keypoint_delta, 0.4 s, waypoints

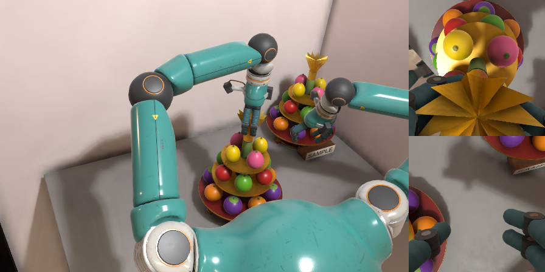R 348 754 991, -9 92 38, 97 0 23, 52, tips 0 -35 146, 12 34 147, -12 34 147. L 162 673 916, 0 100 0, 22 0 98, 21, tips 0 22 144, 12 -17 144, -12 -16 144. Base. Camera 967, 3 61 79, 100 -6 0

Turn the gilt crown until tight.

R500500500495501500504501502t500500500i500500500m500500500 L500499501515500471487500528t500472487i500518493m500517494 B500500500
